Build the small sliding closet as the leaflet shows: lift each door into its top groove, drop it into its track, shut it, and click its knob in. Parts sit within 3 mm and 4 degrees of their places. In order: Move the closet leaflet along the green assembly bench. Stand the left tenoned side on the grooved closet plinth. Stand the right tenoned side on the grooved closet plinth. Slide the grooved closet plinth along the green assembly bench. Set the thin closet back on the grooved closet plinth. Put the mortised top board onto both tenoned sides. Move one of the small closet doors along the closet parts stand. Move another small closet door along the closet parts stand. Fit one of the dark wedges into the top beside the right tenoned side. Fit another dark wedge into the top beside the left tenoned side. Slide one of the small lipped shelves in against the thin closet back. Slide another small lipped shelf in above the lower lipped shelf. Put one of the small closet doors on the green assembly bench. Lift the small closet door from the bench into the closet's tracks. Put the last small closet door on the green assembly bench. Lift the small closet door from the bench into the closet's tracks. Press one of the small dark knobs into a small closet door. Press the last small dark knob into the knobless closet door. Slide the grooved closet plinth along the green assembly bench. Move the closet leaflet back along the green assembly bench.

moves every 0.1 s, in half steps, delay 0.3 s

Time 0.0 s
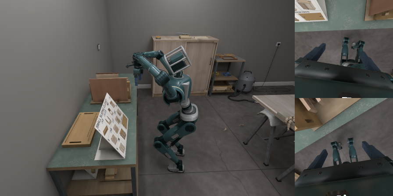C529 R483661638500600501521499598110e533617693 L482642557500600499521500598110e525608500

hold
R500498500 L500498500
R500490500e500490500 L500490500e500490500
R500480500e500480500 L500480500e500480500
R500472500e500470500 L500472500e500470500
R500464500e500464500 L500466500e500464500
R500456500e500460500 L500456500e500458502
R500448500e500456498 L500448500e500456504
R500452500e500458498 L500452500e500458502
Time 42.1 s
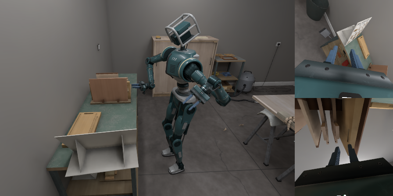C529 R462679622407482468528523407026e507638694 L558632447427561469434449556040e639649502

R482518505484514499500
R491508501492506498500
hold
R500502500
hold
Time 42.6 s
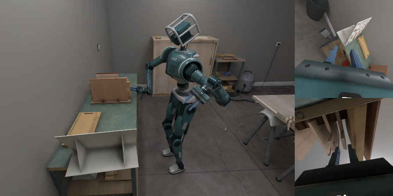C529 R454686623403479491509500400026e506648684 L558632447427561469434450556040e639649502

hold
hold
R480492496502500501500
R461486492e483486493
R448486492502500501500
R447488496
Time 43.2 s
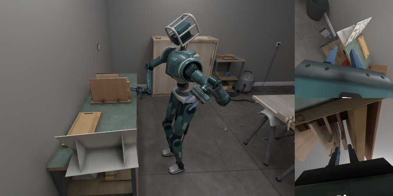C529 R453687623402480492508499400026e506649684 L558632447427561469434449556040e638649502

R457490497
R471494497
R485496500
hold
hold
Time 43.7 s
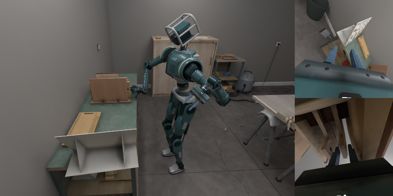C529 R440683622403479492508501400026e502646682 L558632447427561469434449556040e638649502

R500500500500500500474
hold
hold
hold
hold
hold
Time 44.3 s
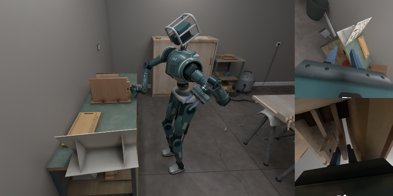C529 R439683622403479492508501400012e501645682 L558632447427561469434449556040e638649502

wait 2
R504480501501500490500
R508460500502500480500
R508448500501500477500
R506444500501500477500e500452534
R503442499501500475500
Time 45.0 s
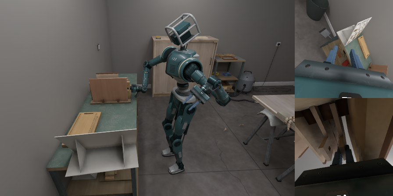C529 R440679622401487492508501400012e502641686 L558632447427561469434450556040e638649502

R501438498502500473500
R498438499502500473500
R494440500500500473500
R488444498501500471500
R484448497503500471500
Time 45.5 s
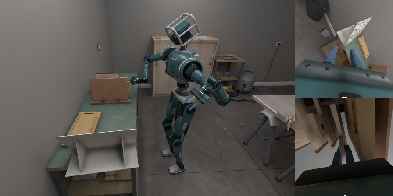C529 R441665622401512492508501400012e502630694 L558632447427561469434450556040e638649502

R482450498502500473500
R478454497500500473500
R473458498500502473500
R473462498501500475500
R471466497502500473500
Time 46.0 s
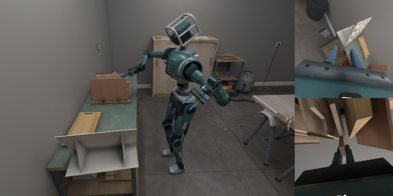C529 R437651621409541493509501400012e502617698 L558632447427561469434449556040e638649502

R468468496500500473500e479462481
R466472496500500475500e478466476
R470472495500500475500
R478452497501500471500
R490432499501500471500
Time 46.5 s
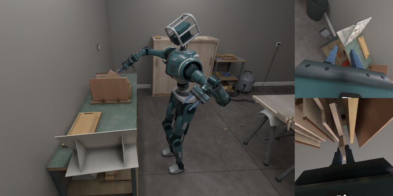C529 R427641621426567495508501400012e496606693 L558632447427561469434450556040e638649502

R499418497501500471500
R503424499501500475500
R503448499500498485500
R500476500500500494500
R499492502
